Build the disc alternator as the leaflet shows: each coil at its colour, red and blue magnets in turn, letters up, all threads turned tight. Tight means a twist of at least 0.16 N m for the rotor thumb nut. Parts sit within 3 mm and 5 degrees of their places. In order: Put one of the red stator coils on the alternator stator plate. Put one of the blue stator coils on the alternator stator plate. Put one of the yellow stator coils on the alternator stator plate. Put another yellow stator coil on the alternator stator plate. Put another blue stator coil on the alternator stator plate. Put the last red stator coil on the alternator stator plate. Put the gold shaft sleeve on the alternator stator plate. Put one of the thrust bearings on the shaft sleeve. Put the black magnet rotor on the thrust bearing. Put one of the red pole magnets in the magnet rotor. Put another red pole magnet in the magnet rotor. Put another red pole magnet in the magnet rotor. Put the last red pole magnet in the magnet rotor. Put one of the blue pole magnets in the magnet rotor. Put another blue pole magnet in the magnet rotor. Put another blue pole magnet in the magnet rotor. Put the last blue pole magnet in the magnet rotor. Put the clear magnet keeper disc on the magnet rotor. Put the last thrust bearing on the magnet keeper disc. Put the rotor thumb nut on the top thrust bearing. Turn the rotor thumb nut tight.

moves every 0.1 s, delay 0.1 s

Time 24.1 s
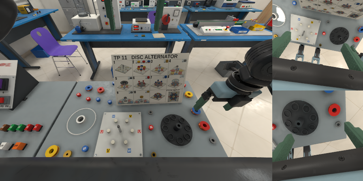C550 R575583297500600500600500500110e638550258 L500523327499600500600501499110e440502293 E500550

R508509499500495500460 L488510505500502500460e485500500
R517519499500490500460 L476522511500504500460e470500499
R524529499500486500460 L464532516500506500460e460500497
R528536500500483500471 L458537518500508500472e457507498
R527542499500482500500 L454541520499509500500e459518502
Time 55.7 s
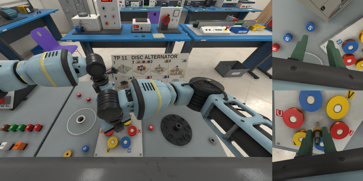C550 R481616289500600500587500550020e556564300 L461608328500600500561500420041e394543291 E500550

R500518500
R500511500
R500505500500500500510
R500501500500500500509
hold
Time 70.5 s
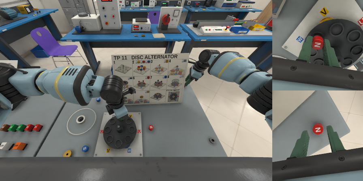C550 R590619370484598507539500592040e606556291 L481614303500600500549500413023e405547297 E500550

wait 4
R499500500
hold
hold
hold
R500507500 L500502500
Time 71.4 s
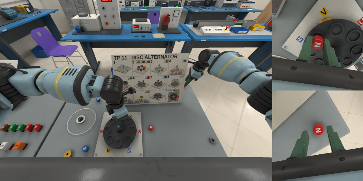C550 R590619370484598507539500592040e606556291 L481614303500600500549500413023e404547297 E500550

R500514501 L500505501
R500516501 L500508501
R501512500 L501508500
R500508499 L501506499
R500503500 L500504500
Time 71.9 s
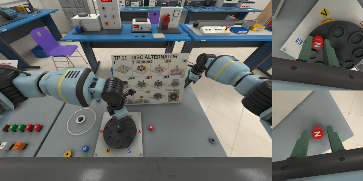C550 R590626371484598507539500592040e604559291 L481617303500600500549500413023e405549297 E500550

R500501501
hold
hold
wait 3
R501500499
hold
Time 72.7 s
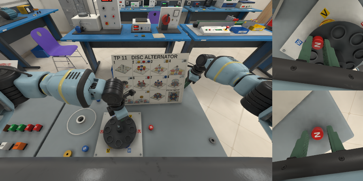C550 R590626371484598507539500592040e603560291 L481618303500600500549500413023e405549297 E500550

hold
hold
R500500500500500500474 L500500500500500500510
L500500500500500500509
hold
hold
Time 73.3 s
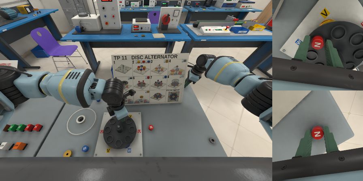C550 R590626371484598507539500592024e604559291 L481618303500600500549500413032e405549297 E500550

R500493497 L500492500
R500480492 L499479500
R501475482 L491473504500500500507
R501482467e538489474 L479478511
R500490458e541491467 L472484516
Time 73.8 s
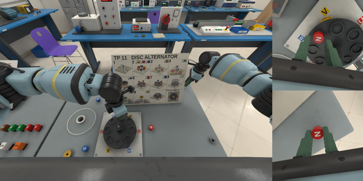C550 R590619367484598507539499592023e611557287 L479611304500600500549500413033e403546296 E500550

R499494451e539494464 L464492521
R498496444e537495460 L456501525
R492496441e533495459 L451507528
R483497441e526495464 L450509528
R471498446 L451509528
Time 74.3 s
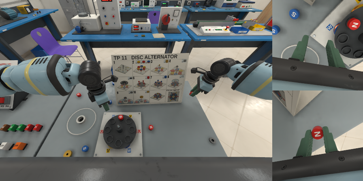C550 R589616339484598508539499592023e632553267 L458608316500600500549500413039e387543287 E500550

R461497454 L451508529
R452497464 L451508529e484500485
R446497471 L450509529e487499487
R443497475 L450508529e490502489
R442497477 L451509528e494503493
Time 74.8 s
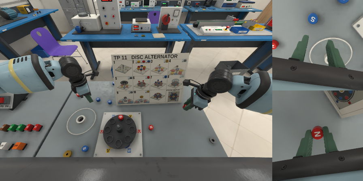C550 R567614316484599507539500592023e634553264 L431612332500600499549499413039e377544278 E500550

R442498477 L451509527
R443498477 L453510526
R443497478e464507535 L463511522
R443496478e459507535 L476513515
R443496478e453507534 L488510508
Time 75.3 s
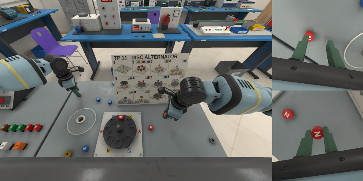C550 R536613304484599507539500592023e618557281 L406618346500600499549499413039e376547277 E500550

R443497478e448507531
R444498478e445506527
R445499478e443507522 L500500500
R455502482e452508515
R469507487e467508508
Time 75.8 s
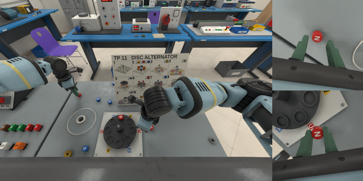C550 R505612292485599507539500592023e589561297 L403620348500600499549500413039e377549277 E500550

R484507493
R494502498
R499500500500500501500
hold
hold
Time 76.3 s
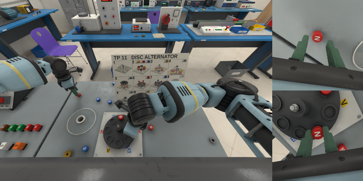C550 R496614289484598507539500592023e580563299 L403620348500600500549500413039e377549277 E500550

R501502500 L500505500
R500504501 L500513500
R500506501 L500516500
R500507500 L500513500
R500506500 L500508500
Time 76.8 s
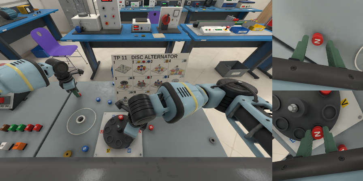C550 R496615289484598507539500592023e580564299 L403624348500600499549500413039e377551277 E500550

R500504500 L501505500
R500502500
R500501500 L500501500
hold
hold
R500500500500500500510 L500500500500500500475
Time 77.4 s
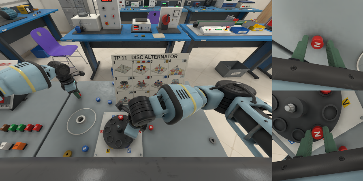C550 R496617289484598507539500592023e580565299 L403627348500600500549500413039e378552278 E500550

R500500500500500500509
hold
hold
L500499500
R502491499 L503490497
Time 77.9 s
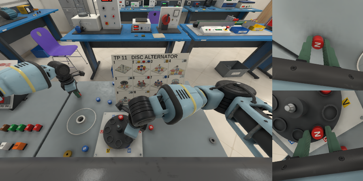C550 R496617289484598507539500592032e580565299 L403627348500600500549500413023e378552278 E500550

R506480498500500500507 L507478493e494487495
R521483495499500497500 L519474482
R540498491498500493500 L533480469
R548509500496500490500 L542488461
R546515515495500489500 L544492459
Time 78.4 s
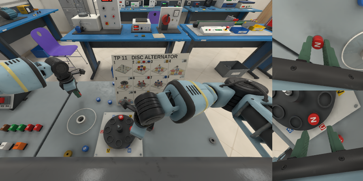C550 R505612287488599505539500592039e587562298 L411618340500600500549500413023e374547274 E500550

R535517520496500491500 L544495458e497496497
R520517515 L545496458e500496501
R509512508 L545495457e504498505
L545495457e506500508
L545495457e511501513
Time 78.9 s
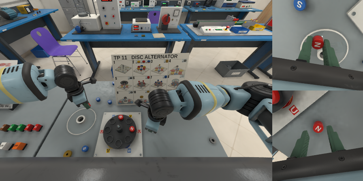C550 R521620293500600500539500592039e597562294 L435614317499600500549501413023e373545273 E500550

R500500500 L544495458e515502517
L544495459e520502521
L544497459e527502525
L536501466
L524506477
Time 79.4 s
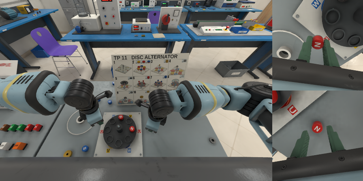C550 R521620294500600500539500592039e598562294 L459612294500600500549500413023e383546284 E500550

L513507488
hold
hold
hold
R499507500 L500502500
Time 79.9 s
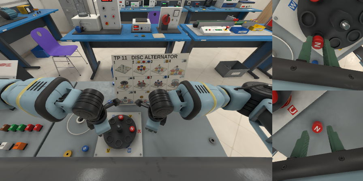C550 R521620294500600500539500592039e597562294 L466614288500600500549500413023e389549288 E500550

R499514500 L499505500
R499515500 L499507500
R500512500 L500507501
R500508500 L500506500
R500504500 L500505500
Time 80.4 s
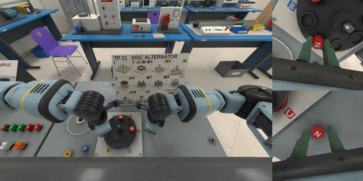C550 R521627293500600500539500592039e597565293 L466617288500600500549500413023e389550288 E500550

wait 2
R500500500
hold
R500500500500500500475 L500500500500500500510
L500500500500500500509
hold
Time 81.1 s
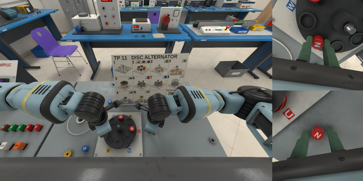C550 R521627294500600500539500592032e597566293 L466618288500600500549500413027e389551288 E500550

hold
R500498500 L500497500
R500488499e500490503 L499485503
R498476498 L496475510500500500507
R489469489 L487481527
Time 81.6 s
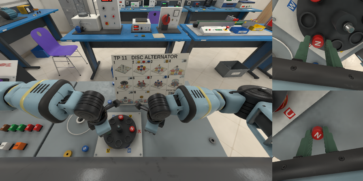C550 R521625293500600500539500592023e597564293 L465615289500600500549500413032e389549288 E500550

R478469478 L478493545
R468478471 L472501554e487494490
R462490469 L471504554e489496492
R456496472 L470504553501500500500e494499495
R453498478 L470505552e498501498
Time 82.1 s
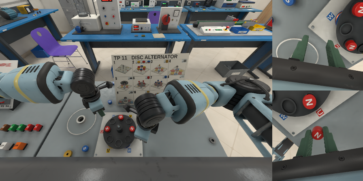C550 R508612282500600500539500592023e582560299 L454611311500600499549499413039e383545283 E500550

R450499484 L470508552e501503501
R453501490 L472513548e506505505
R465504494 L481518533
R478507497 L491520518
R490506499 L497514506
